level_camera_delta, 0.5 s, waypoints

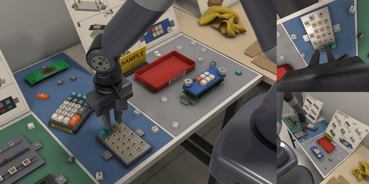R -68 628 595, 3 100 2, -75 3 -66, 24. Base. Camera 1477, 0 66 75, 100 0 0

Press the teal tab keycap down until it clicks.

R501512500500500500500 B500500500
